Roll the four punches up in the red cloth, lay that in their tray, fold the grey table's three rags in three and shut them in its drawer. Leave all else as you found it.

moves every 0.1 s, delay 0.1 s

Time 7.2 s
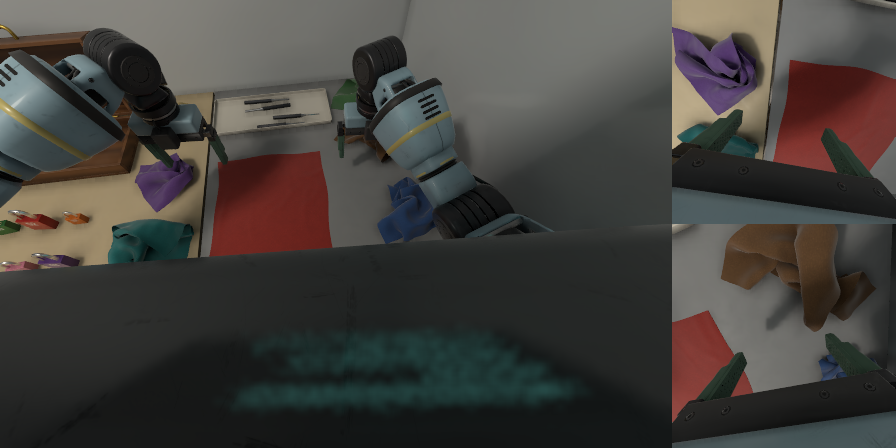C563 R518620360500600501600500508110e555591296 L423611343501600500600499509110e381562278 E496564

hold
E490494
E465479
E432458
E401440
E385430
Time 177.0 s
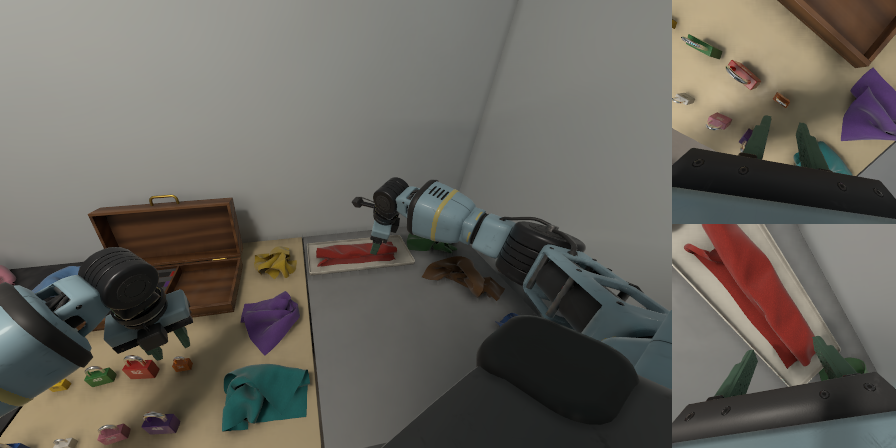C534 R530624408495593535522467592078e584571329 L420622317495600508585500553036e391570242 E469534

R479506507499485495500
R479506508498485495500
R481506507498486495500
R482506506499488495500
R488504505500492497500
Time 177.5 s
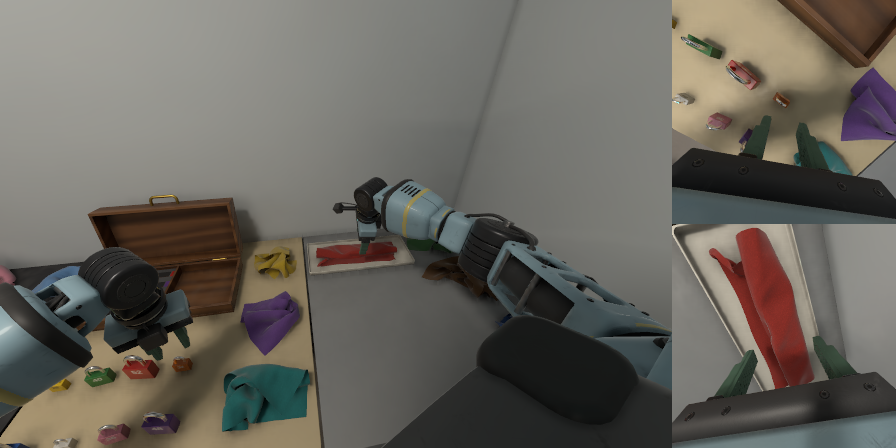C534 R519628412495595531493469595078e569572333 L420622317495600508585500553036e391570242 E469534

R493502503500495499500
hold
hold
hold
R502500500
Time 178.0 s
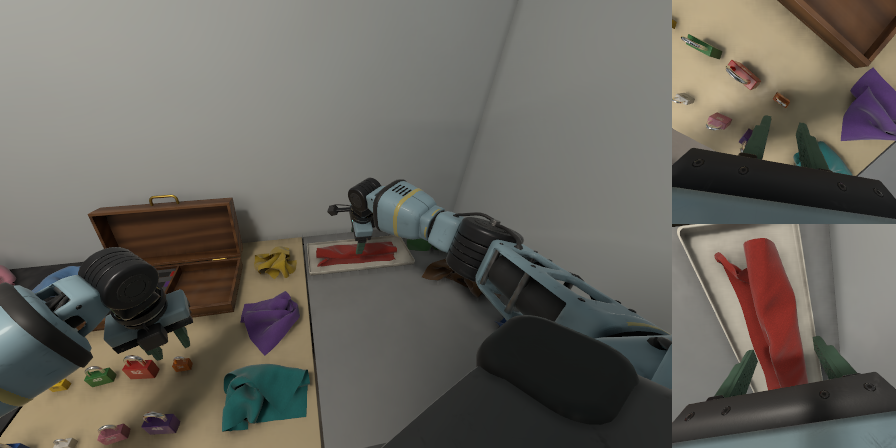C534 R516629413495595530486469594078e564571334 L420622317495600508585500553036e391570242 E469534

R504500500500501499500 B500500502
R508500500 B500500505
R510500499500502500500 B500500508
R514500499 B500500510
R518500499500503500500 B500500512
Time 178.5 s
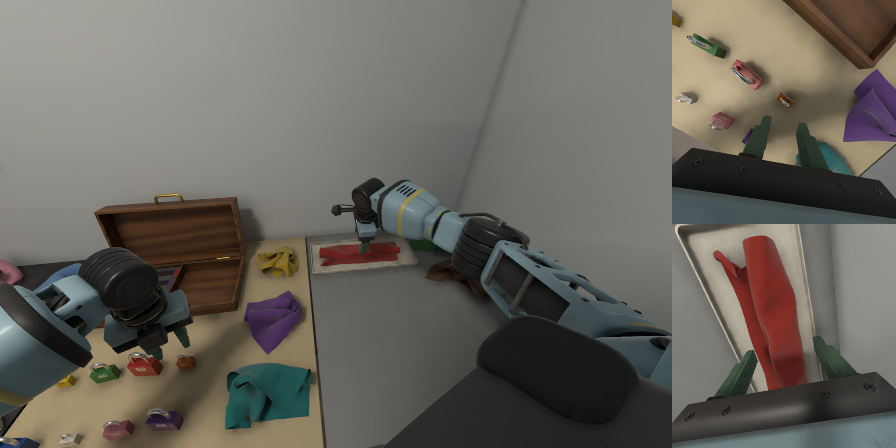C534 R520629413496595531488469594078e566571333 L420622317495600508585500553036e391570243 E469534

R521500498500503500500 B500500515
R523500498500503500500 B500500517
R526500498500504500500 B500500518
R528500497500504500500e523496496 B500500520
R530501496499504500500 B500500521
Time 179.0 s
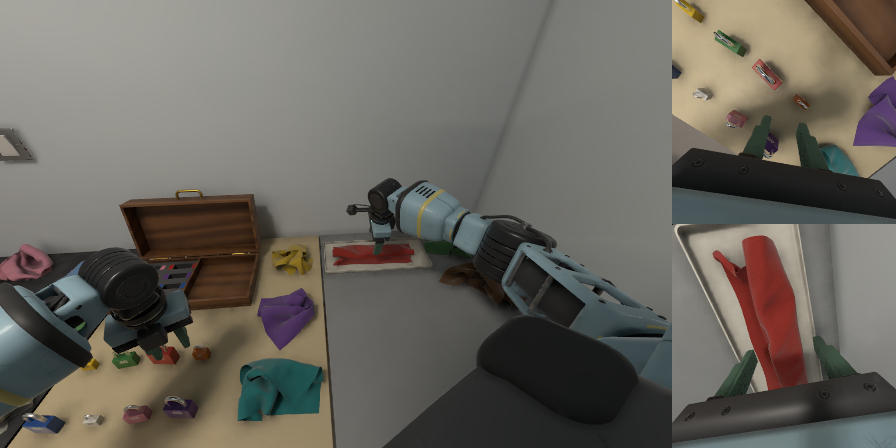C534 R532629412498595531494469595078e577572331 L420622317495600508585500553036e391570243 E469534

R531500495499505500500 B500500522
R532500495500505500500 B500500523
R533500494500504500500 B500500524
R533500493500505500500 B500500524
R532500493500505500500 B500500524
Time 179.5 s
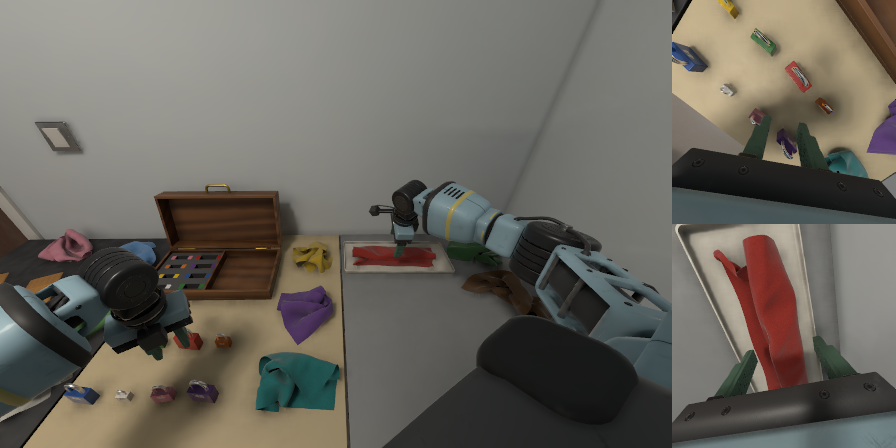C534 R550629409501595530502470595078e590570327 L420622317495600508585500553036e391570243 E469534

R532500493500505500500 B500500523
R531500493500504500500 B500500522
R529500492500504500500 B500500522
R527500492500504500500 B500500521
R525500492500504500500 B500500519
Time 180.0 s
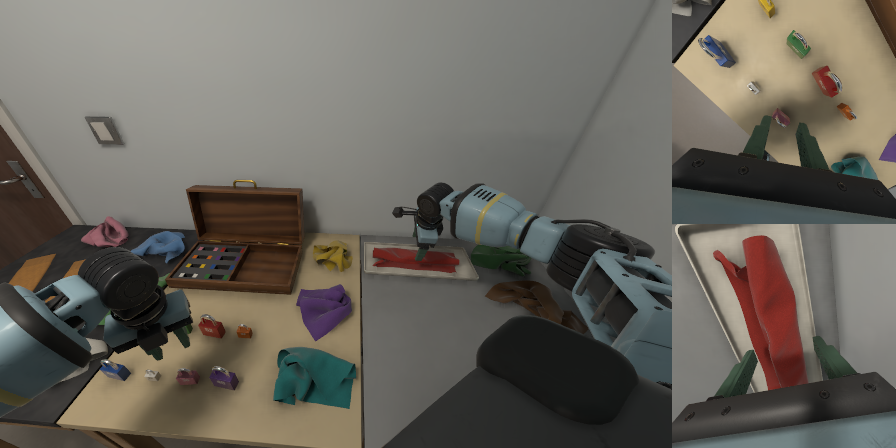C534 R566629405503595531510469595078e602568322 L420622317495600508585500553036e391570243 E469534

R523500493500503500500 B500500517
R520500494500503500500 B500500515
R517500494500503500500 B500500513
R514500495 B500500511
R511500496499501500500 B500500508
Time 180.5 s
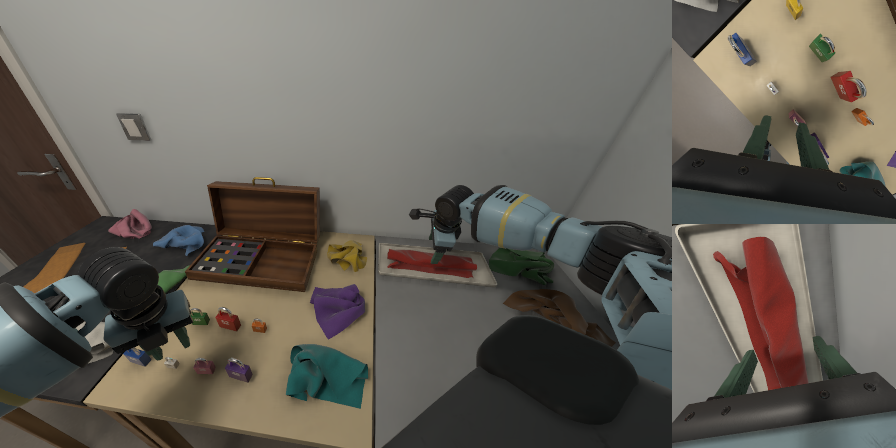C534 R577629402505595531516469594078e609565317 L420622317495600508585500553036e391570243 E469534

R507500498499501500500 B500500505
R504500499500501500500 B500500503
hold
hold
hold
R500501500499500500500
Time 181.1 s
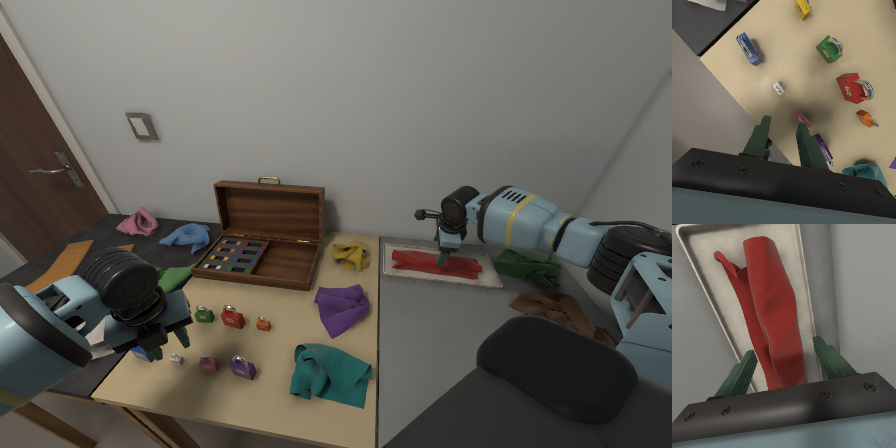C534 R580629401506595530517469594078e611564316 L420622317495600508585500553036e391570242 E469534

R500501501497500501500
R501503502494500501500
R502504503491500501500
R502506504488500502500
R502506505487501503500
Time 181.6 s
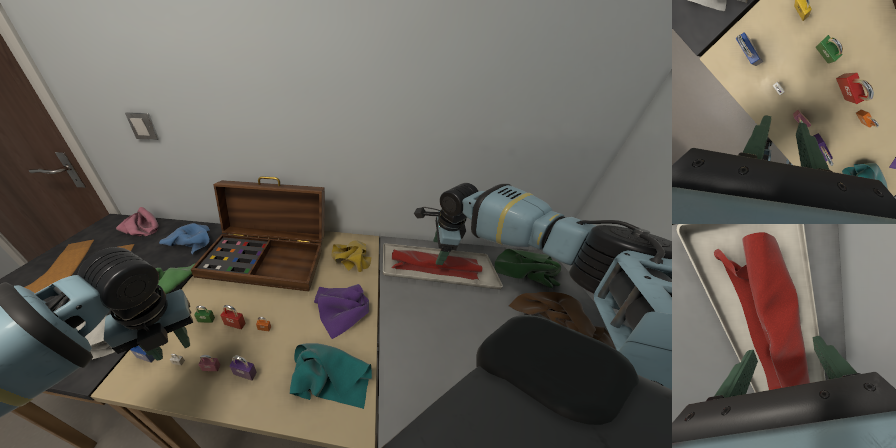C534 R580630402504598520517480596078e607566319 L420622317495600508585500553036e391570242 E469534

R502506504488501502500
R501504503489500502500
R501503502492500501500
R500502501496500501500
hold
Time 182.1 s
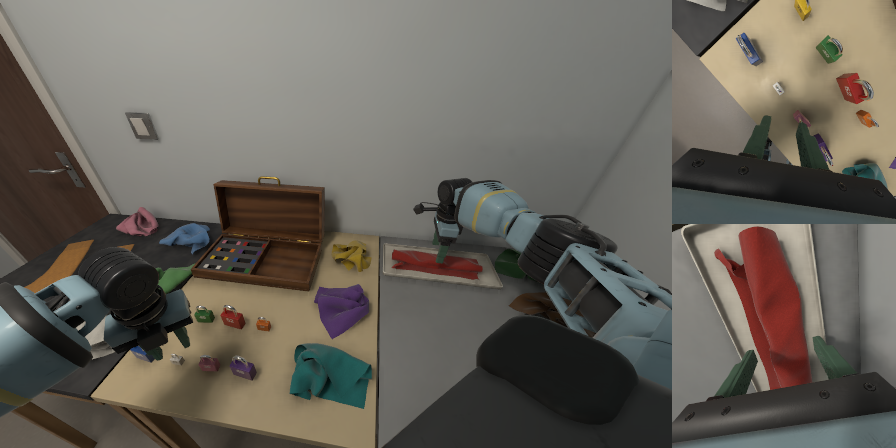C534 R581633403500600500518500598078e592568327 L420622317495600508585500553036e391570242 E469534

hold
hold
R501501500
R500503501
R500507501
R499510502500500499500
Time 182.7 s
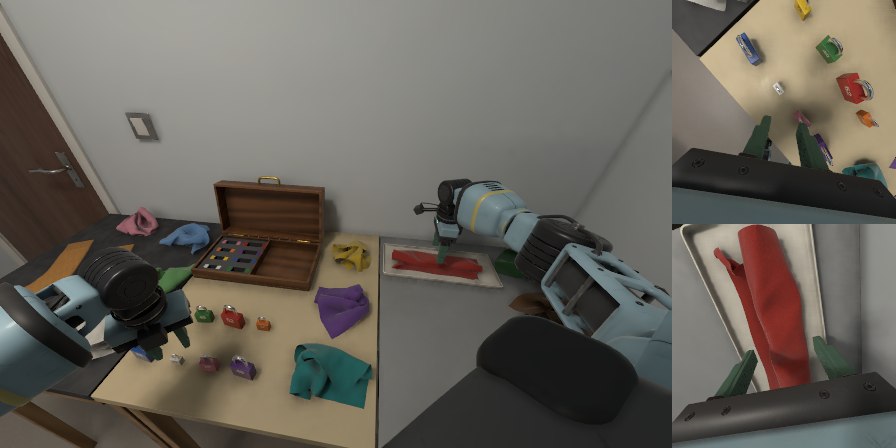C534 R581634403500600500518500598078e591569327 L420622317495600508585500553036e391570242 E469534

R499513502
R499514502
R500514500
R500512500
R500508500
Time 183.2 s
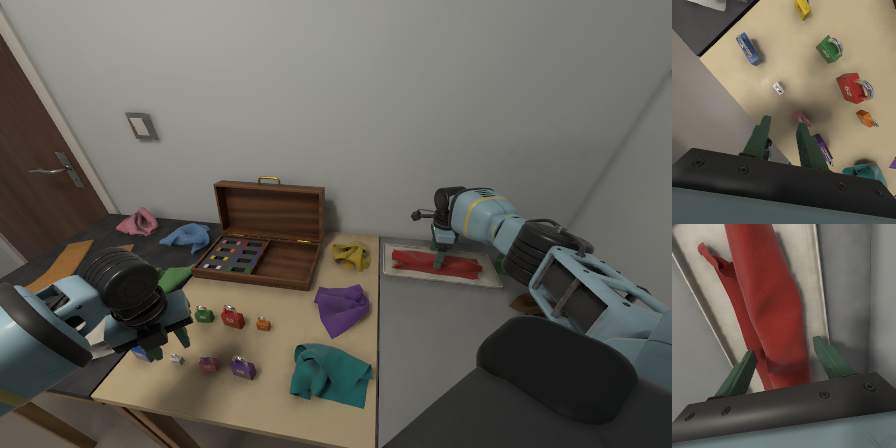C534 R581640404500600500518500598078e587571328 L420622317495600508585500553036e391570242 E469534

R500505500
hold
hold
hold
R500500500500500500497
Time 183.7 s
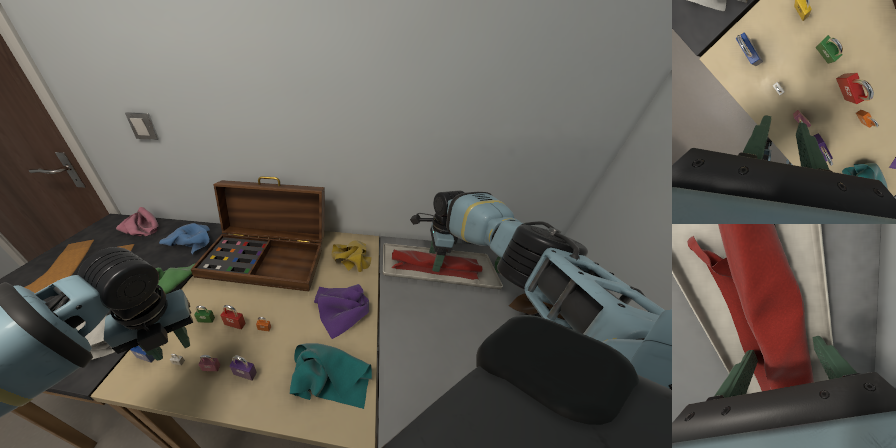C534 R581643404500600500518500598078e585572329 L420622317495600508585500553036e391570242 E469534

hold
R500500500500500500497
hold
R500499500500500500497
hold
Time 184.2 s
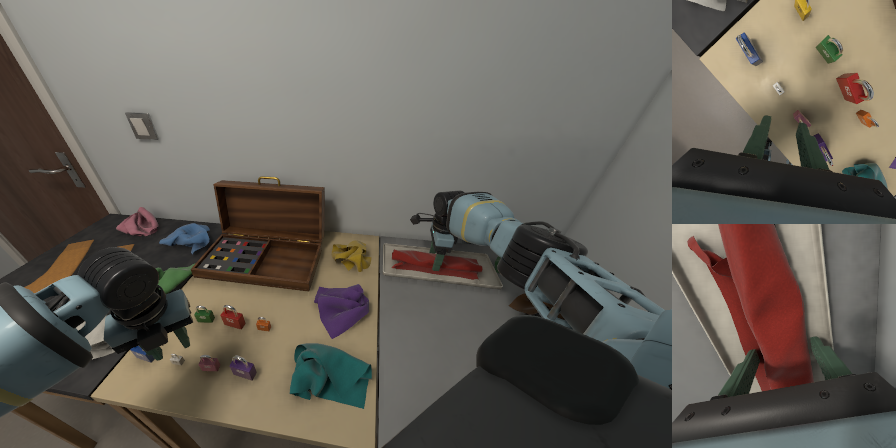C534 R581643404500600500518500598069e585572329 L420622317495600508585500553036e391570242 E469534

R500500500500500500497
hold
R500500500500500500497
hold
R500500500500500500497
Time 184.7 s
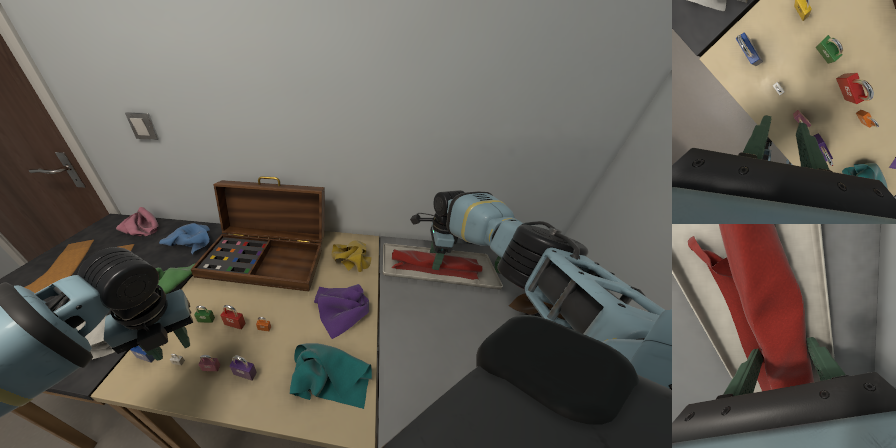C534 R581643404501600500518500598063e586572329 L420622317495600508585500553036e391570242 E469534

hold
R500500500500500500497
hold
R500500500500500500497
hold
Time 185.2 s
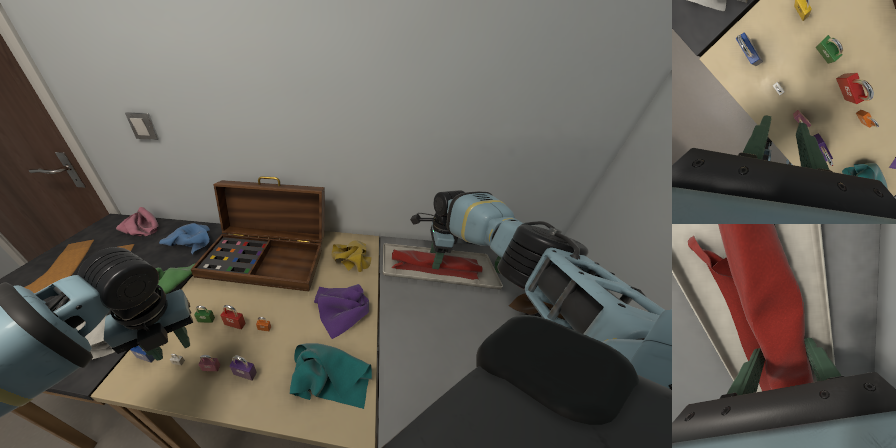C534 R581643404501600500518500598054e586572329 L420622317495600508585500553036e391570242 E469534

R500500500500500500497
hold
R500500500500500500497
hold
R500500500500500500497
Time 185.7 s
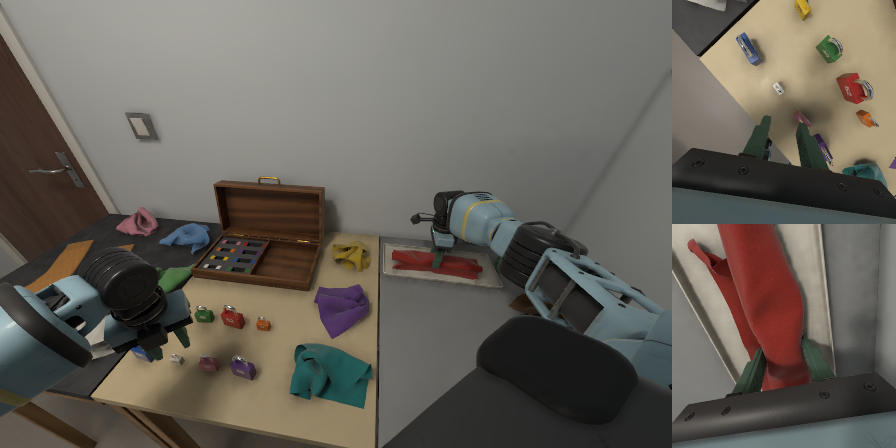C534 R581642404501600500518500598049e586572329 L420622317495600508585500553036e391570242 E469534

hold
R500500500500500500497
hold
R500500500500500500497
hold
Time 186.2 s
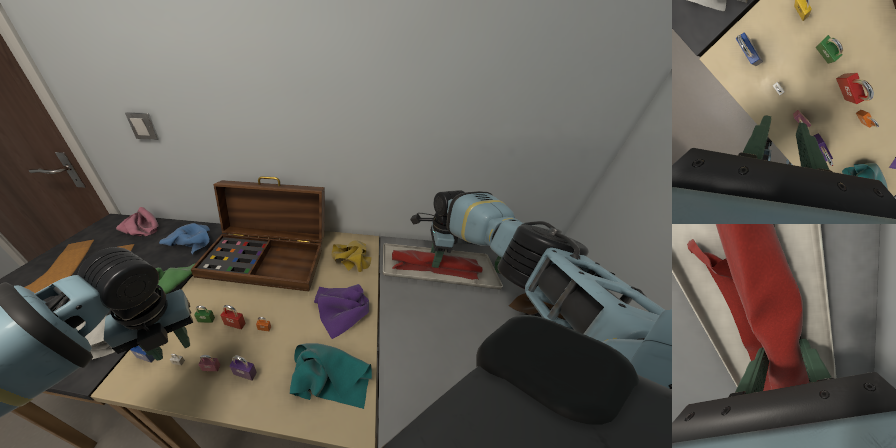C534 R581642404501600500518500598041e586572329 L420622317495600508585500553036e391570242 E469534

R500501500500500500497
hold
R500500500500500500497
hold
R500500500500500500497
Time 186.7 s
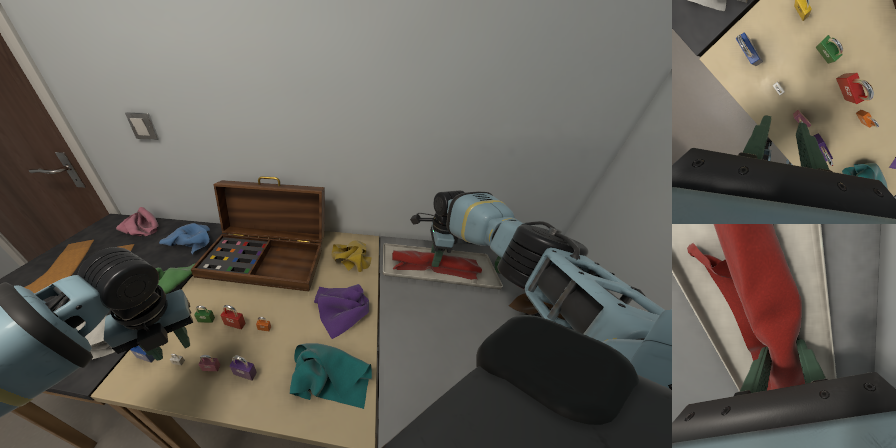C534 R581643404501600500518500598036e586572329 L420622317495600508585500553036e391570242 E469534

hold
hold
hold
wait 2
R500500500500500500490
R500500500500500500490
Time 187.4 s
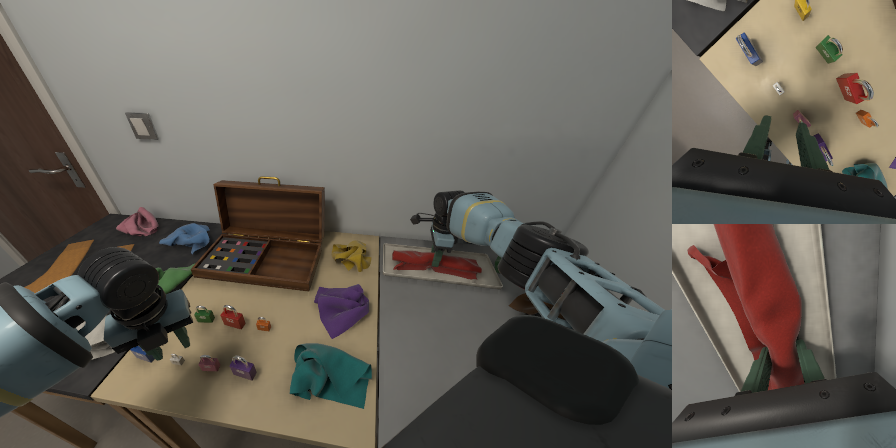C534 R581643404501600500518500598034e586572329 L420622317495600508585500553036e391570242 E469534

R500500500500500500490
R500500500500500500490
R500500500500500500490
R500500500500500500490
R500500500500500500490
R500500500500500500490
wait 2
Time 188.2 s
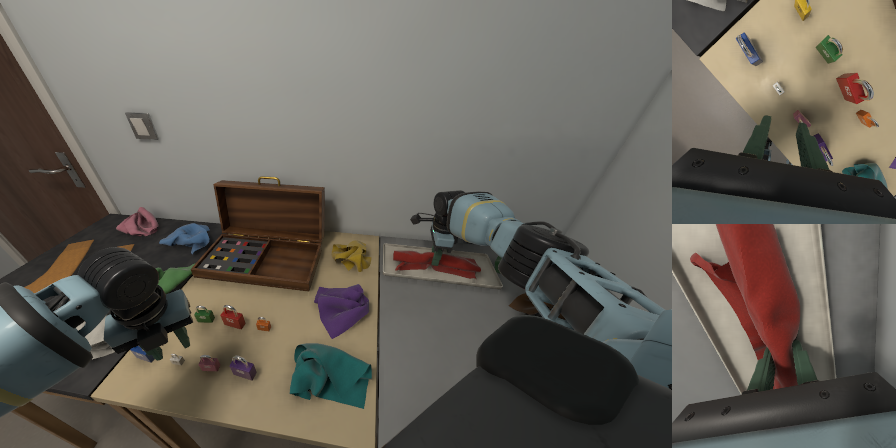C534 R581643404500600500518500598024e586572329 L420622317495600508585500553036e391570242 E469534

R500500500501500500500
R500500500503500500500
R500499500506500499500
R500499499508500498500
R500498499510500498500
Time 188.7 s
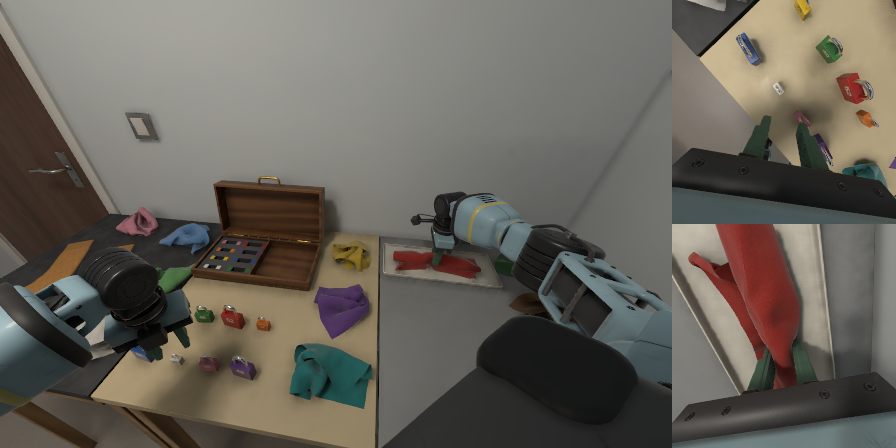C534 R581642404502600506518493598024e591573326 L420622317495600508585500553036e391570242 E469534

R500497498512500498500
R500497498512500498500
R500497498512500498500
R500497499512500498500
R500497498512500498500
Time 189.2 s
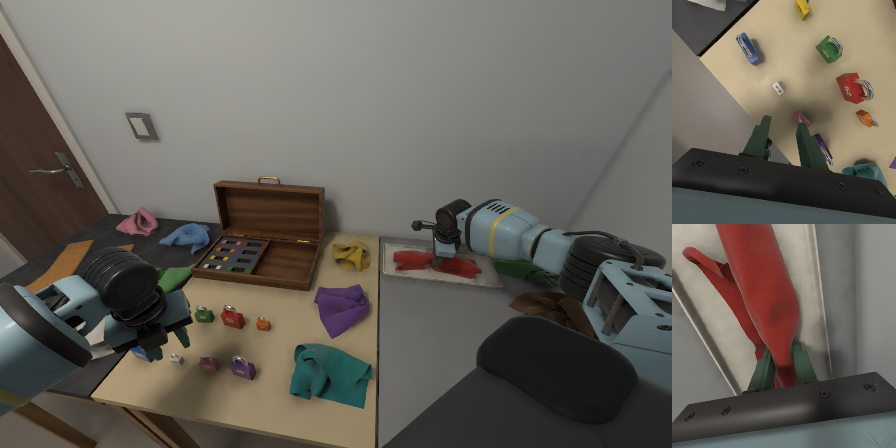C534 R581641403506596528518472594024e605571319 L420622317495600508585500553036e391570242 E469534

R500497498512500498500
R500497498512500498500
R500497498512500498500
R500497499512500498500
R499497499512500498500
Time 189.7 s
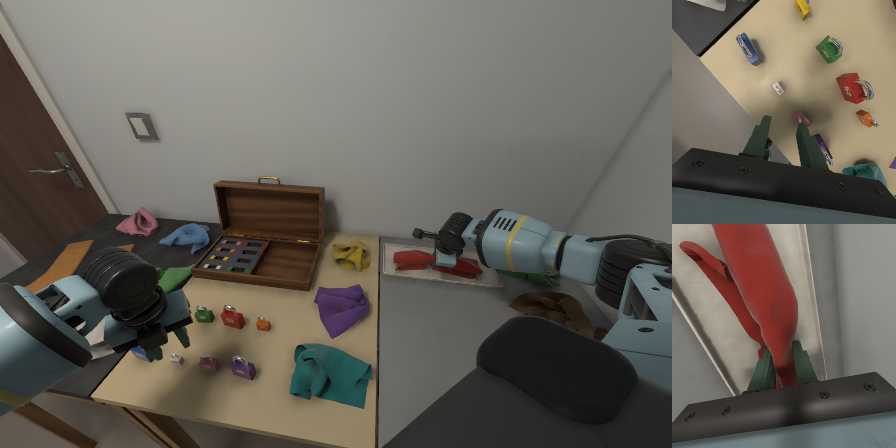C534 R581640402509587549516451585024e613568314 L420622317495600508585500553036e391570242 E469534

R500497498512500498500
R500497498512500498500
R500497498512500498500
R499498498512500498500
R500498498512500497500
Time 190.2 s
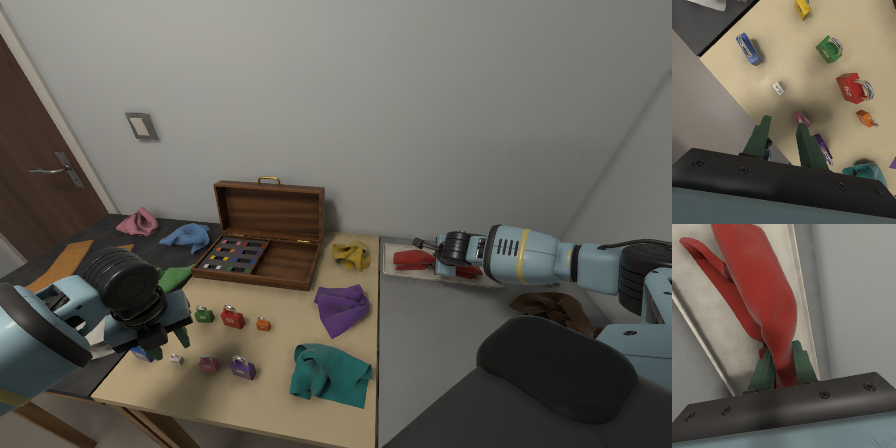C534 R580639401512574567514432572024e617566310 L420622317495600508585500553036e391570242 E469534

R500497498512500497500
R500497498512500498500
R500498498511500498500
R500498499510500498500
R499498499507500499500
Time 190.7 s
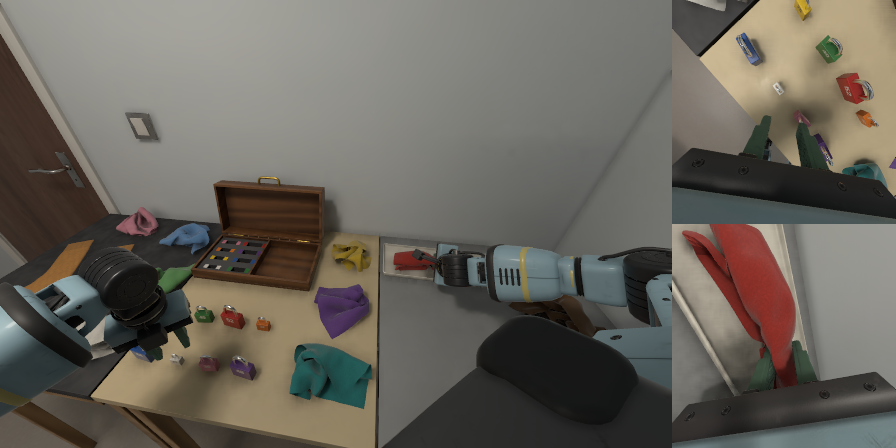C534 R580638400515557580511418556024e618568308 L420622317495600508585500553036e391570242 E469534

R500499499504500499500
R500499500
hold
hold
hold
R500499500500500500510
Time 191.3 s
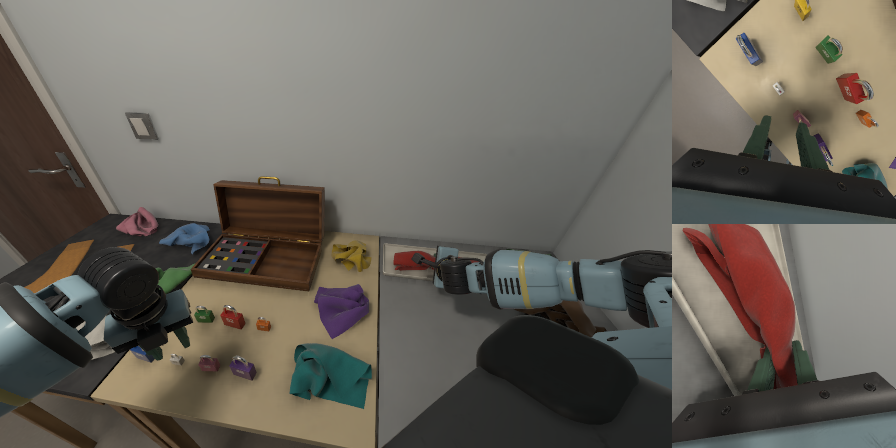C534 R580638400516553583510415552024e618569308 L420622317495600508585500553036e391570242 E469534

R500498501500500500507
R500498501
hold
R500500500
hold
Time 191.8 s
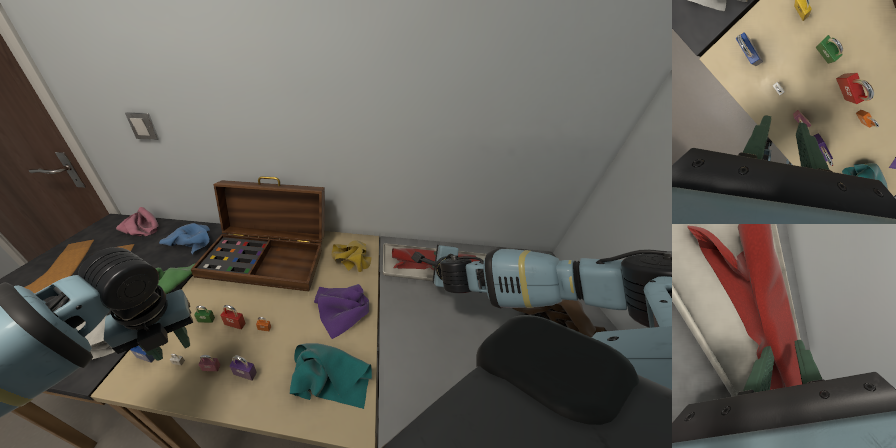C534 R580637401516553583510415552031e618569308 L420622317495600508585500553036e391570242 E469534

hold
R500499499
R500499498
R499498496
R499497494
R499496493
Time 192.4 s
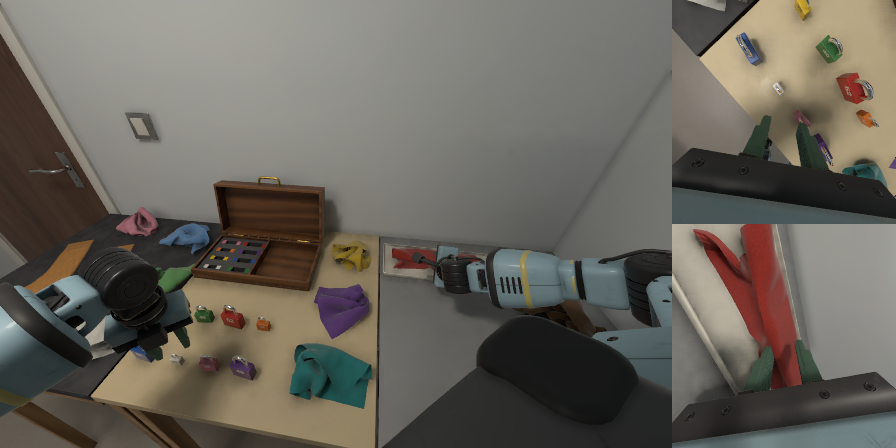C534 R580637399516553583510415552031e618568308 L420622317495600508585500553036e391570242 E469534

R499496492
R498496492
R498496491
R498494490
R498493489
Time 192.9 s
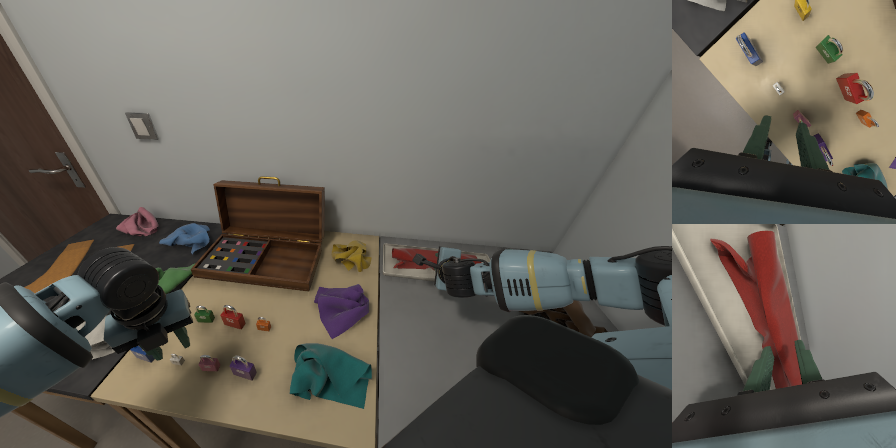C534 R579634395516553583510415552031e620565307 L420622317495600508585500553036e391570242 E469534

R499491488
R500490488498501501500
R502489489495503504500
R505490491493505506500
R508491492491506508500
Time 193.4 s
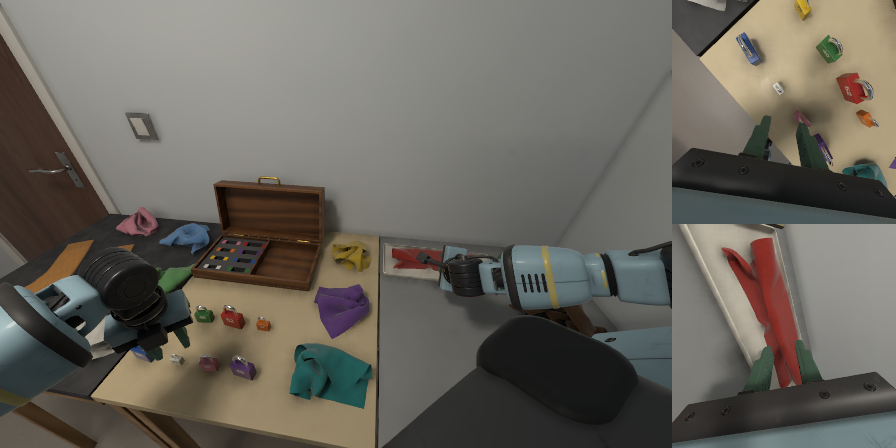C534 R579629389516557580514418556031e623560305 L420622317495600508585500553036e391570242 E469534

R509492493489506509500
R510491493488507509500
R510491493488507509500
R509491493488507509500
R510491493488507509500
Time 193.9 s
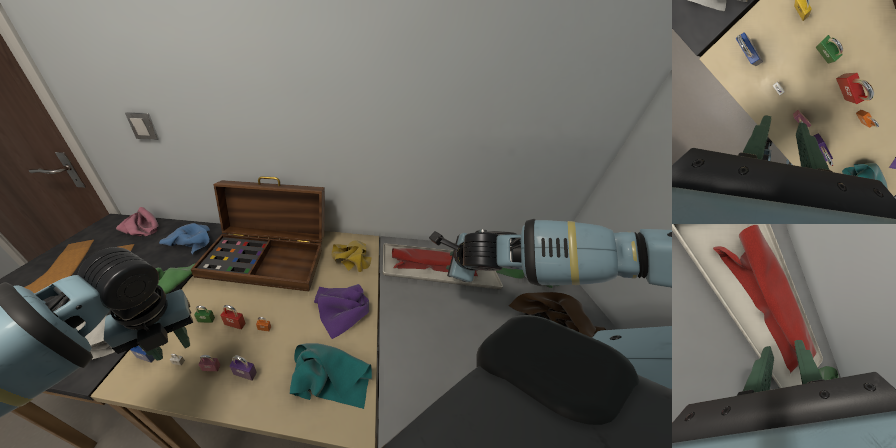C534 R584624385514575565534435568031e626551301 L420622317495600508585500553036e391570242 E469534

R508491493489506508500
R507492493490505507500
R505494495493504506500
R502497498496502503500
R501499499498501501500
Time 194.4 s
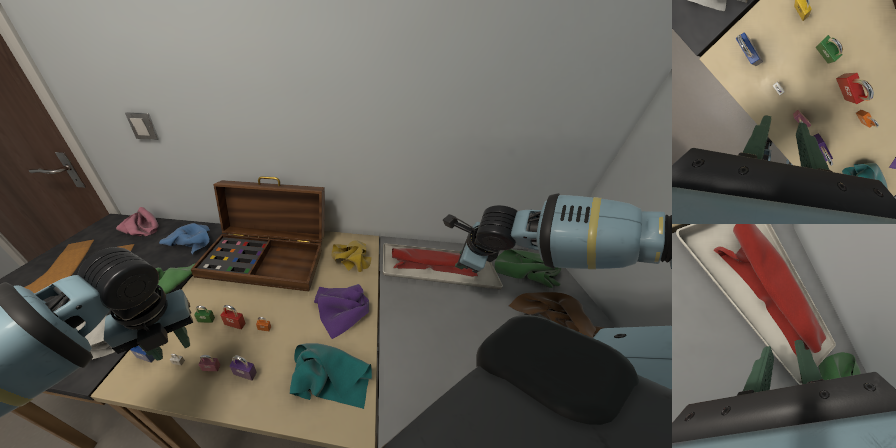C534 R588621382509586550548452574031e628545299 L420622317495600508585500553036e391570242 E469534

hold
hold
hold
R500501501500501501513
R500501503500503501500
R499502506499507503500
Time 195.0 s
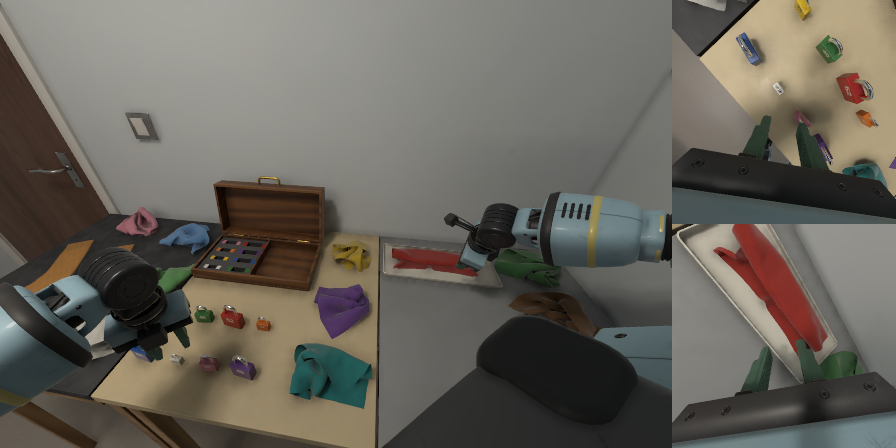C534 R588621382509587549550454573042e628545299 L420622317495600508585500553036e391570242 E469534

R498503509499510504500
R498504511498513505500
R498504511498514506500
R498504512498514507500
R497503512498514507500
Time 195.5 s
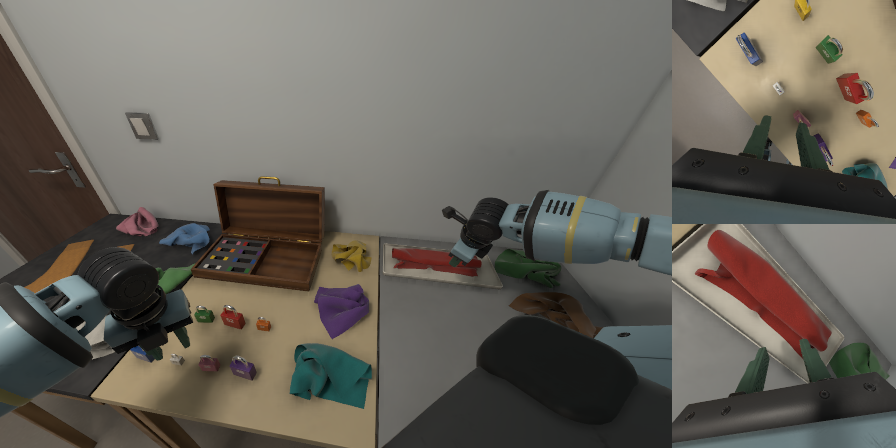C534 R587622387511589544568461562044e625551302 L420622317495600508585500553036e391570242 E469534

R497503512498515506500
R498504512498515506500
R498504512498514506500
R498504512498514506500e489509511
R497504512498515506500
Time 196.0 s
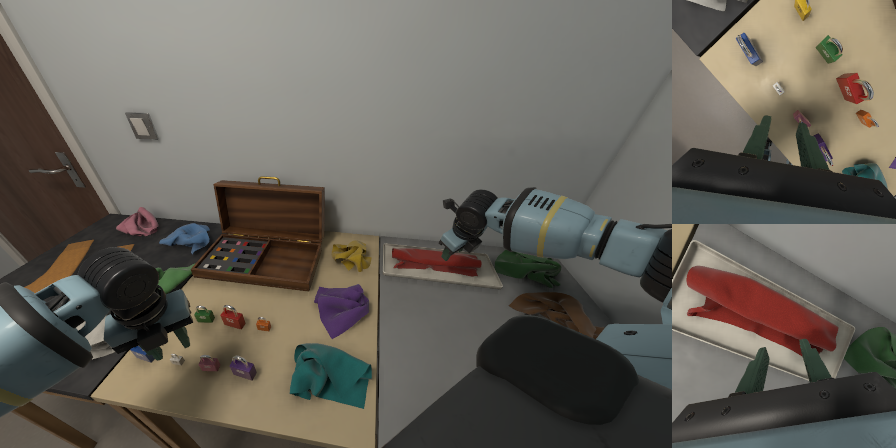C534 R586624393511592537586473542044e620559308 L420622317495600508585500553036e391570242 E469534

R497503513499515506500
R497504512498514506500
R498503512498514506500
R498504512498514506500
R497504512498514506500
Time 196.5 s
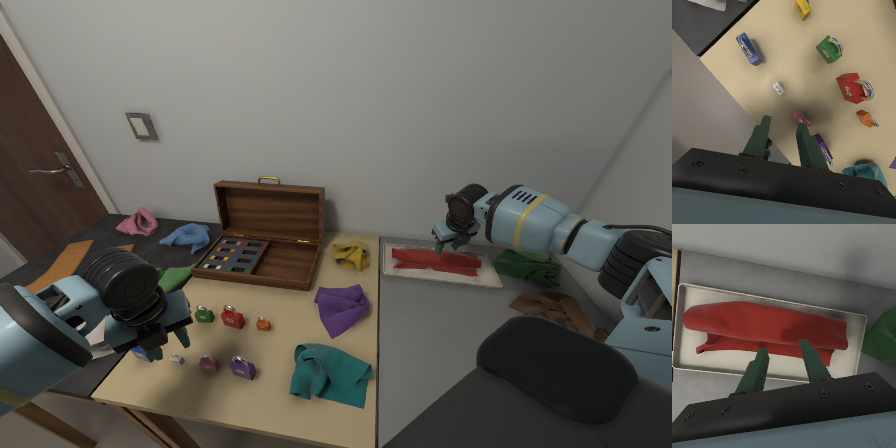C534 R585626400509595531597485518044e614564314 L420622317495600508585500553036e391570242 E469534

R497503512498515506500
R497503513499515506500
R497504513499514506500
R497505512499512506500
R498507510499509504500
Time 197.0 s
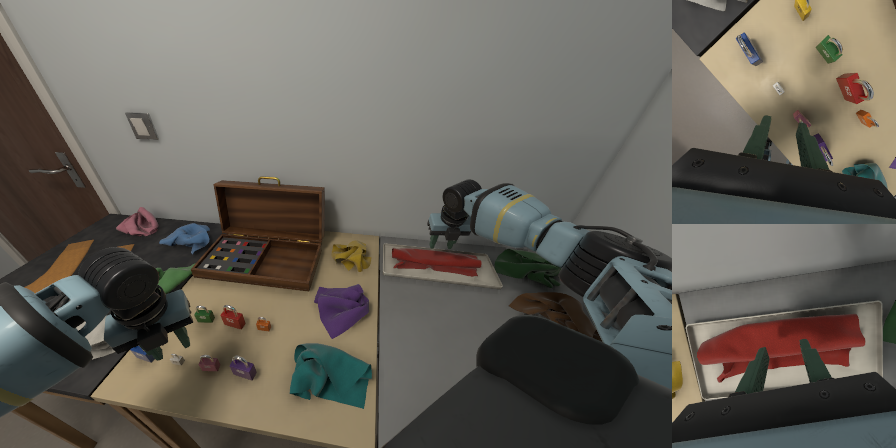C534 R583628407505597526600497492044e605569319 L420622317495600508585500553036e391570242 E469534

R500508509499505502500
R500509507500502501500
R500509506
R501507504
R500503502
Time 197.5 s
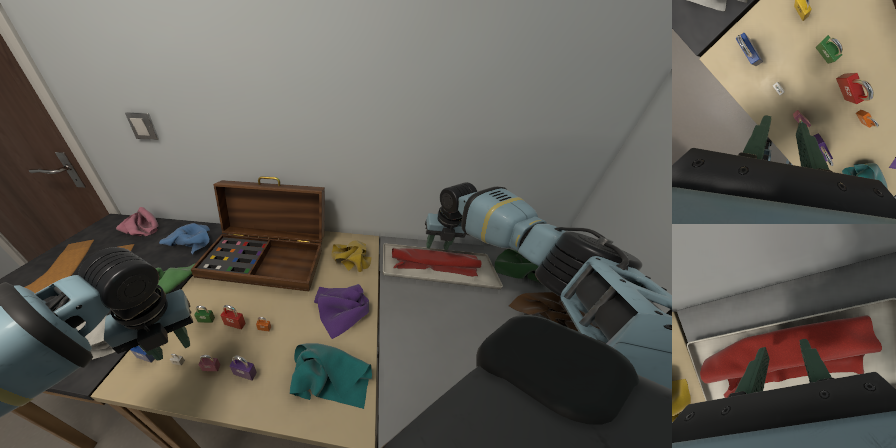C534 R583633411503597524599500485044e599572322 L420622317495600508585500553036e391570242 E469534

R500501501
hold
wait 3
R500501500
R500502500
R500503500
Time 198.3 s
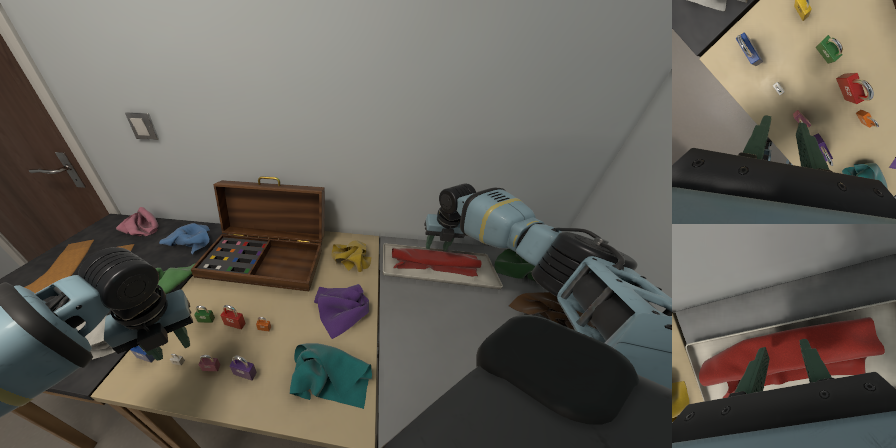C534 R583634411503597525599500485044e598572323 L420622317495600508585500553036e391570242 E469534

R500503500
R500502500
R500502500
R500502500
R500502500
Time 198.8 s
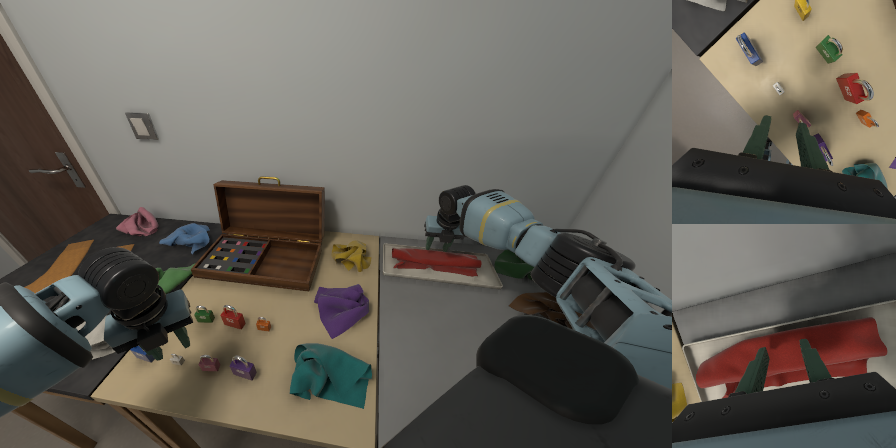C534 R583635411503597525599500485044e598573323 L420622317495600508585500553036e391570242 E469534

R500502500
R500502500
R499502500
R499503500
R500503500
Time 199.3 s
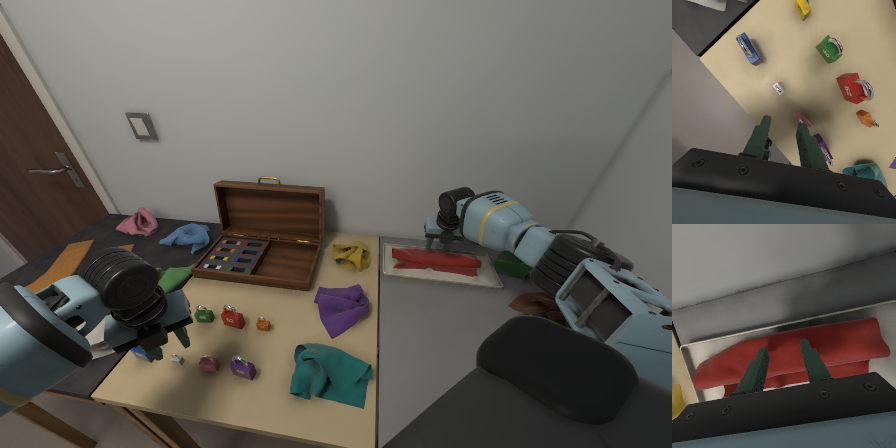C534 R583636411503597525599500485044e597573323 L420622317495600508585500553036e391570242 E469534

R501502500
R500502500
R500502500
R500503500
hold
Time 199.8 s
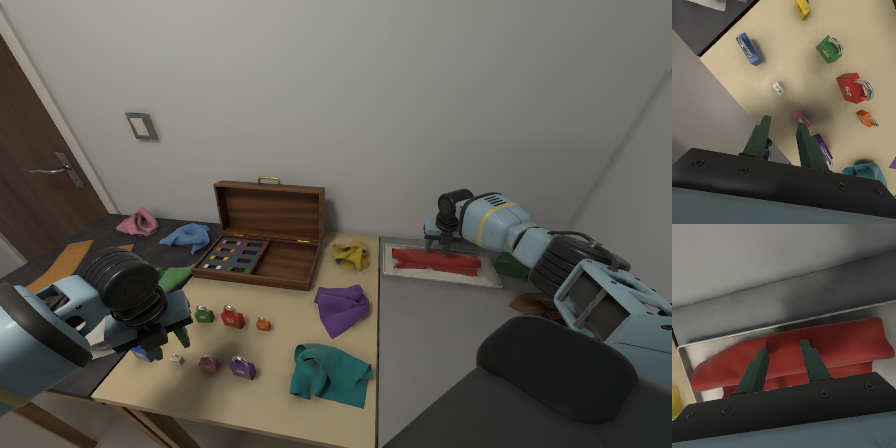C534 R583637411503597525599500485044e597574323 L420622317495600508585500553036e391570242 E469534

R500502500
R500502500
R500503500
hold
R500502500
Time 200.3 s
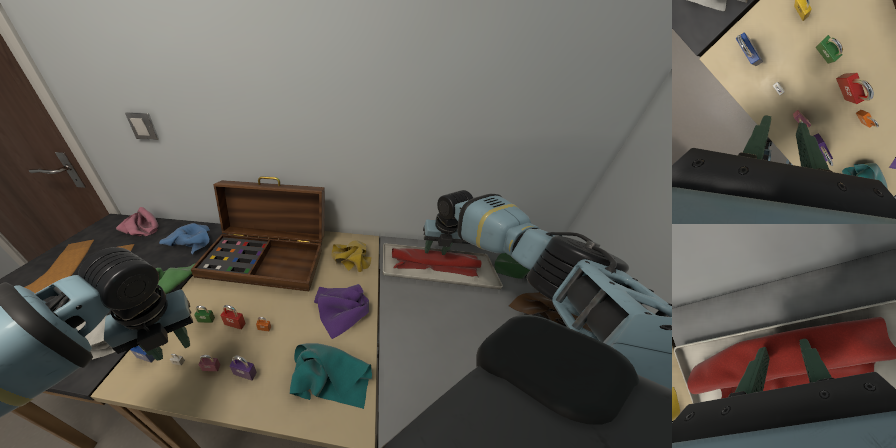C534 R583639411503597525599500485044e596574323 L420622317495600508585500553036e391570242 E469534

R500503500
hold
R500502500
R500502500
R500503499
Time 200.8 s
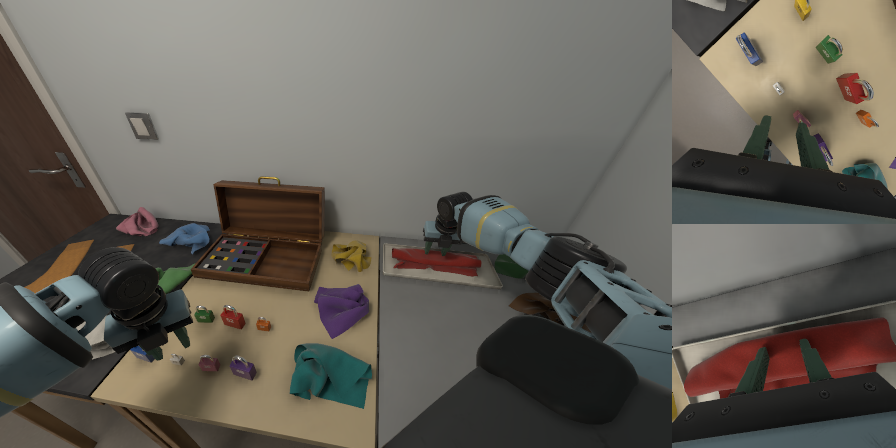C534 R583640411503597525599500485044e596575323 L420622317495600508585500553036e391570242 E469534

R500500500
R500500500
hold
hold
hold
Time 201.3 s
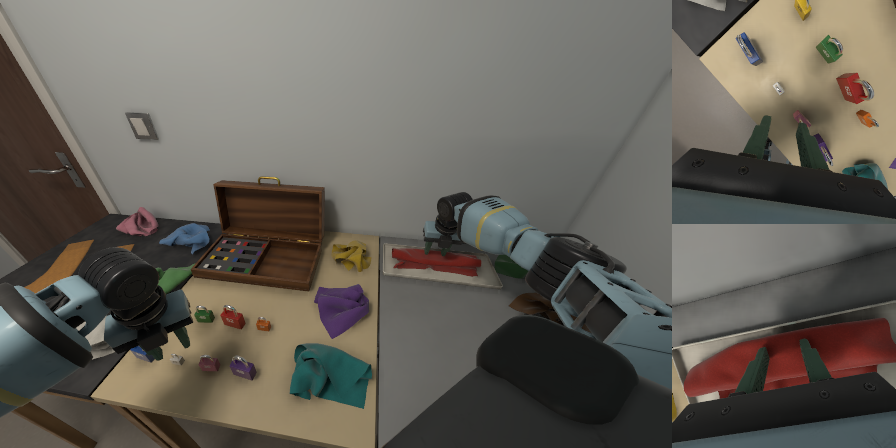C534 R583640411503597525599500485044e596575323 L420622317495600508585500553036e391570242 E469534

hold
hold
R500501499
R500501497
R500501497
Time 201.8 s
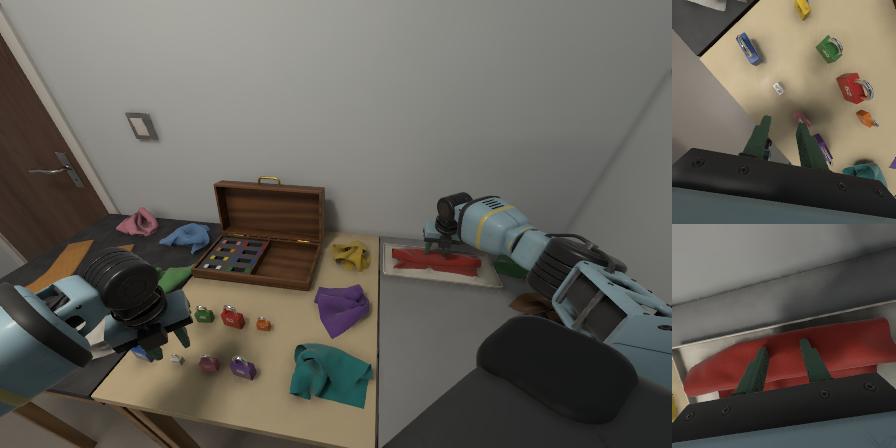C534 R583640411503597525599500485044e596575323 L420622317495600508585500553036e391570242 E469534

R500501497
R499501497
R499502497
R499502497
R500502496
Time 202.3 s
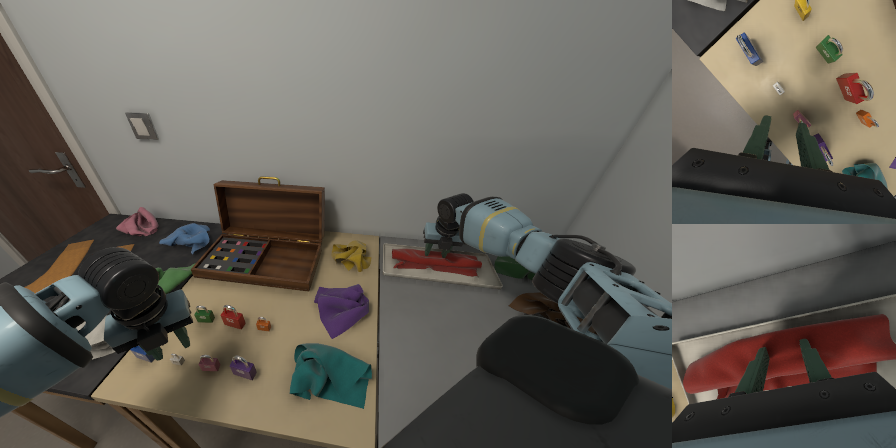C534 R583640409503597525599500485044e598575322 L420622317495600508585500553036e391570242 E469534

R500502497
R500501497
R500501497
R500501497
R499501497
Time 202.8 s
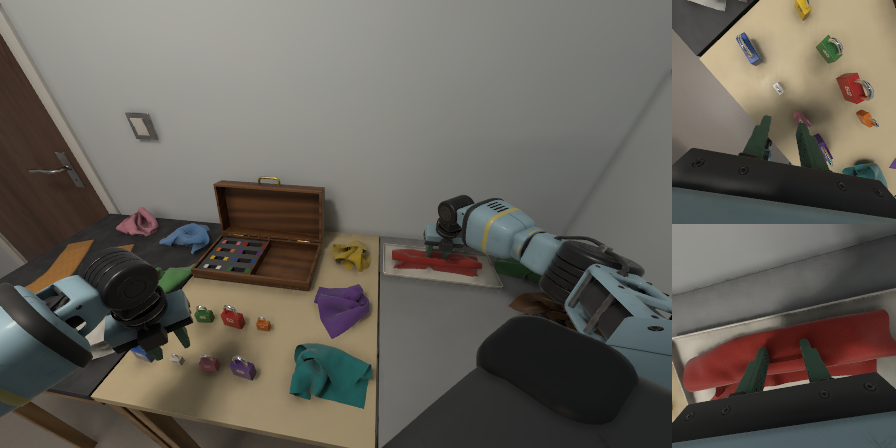C534 R583640408503597525599500485044e600575321 L420622317495600508585500553036e391570242 E469534

R499501497
R500501497
R500501497
R500501497
R499501497
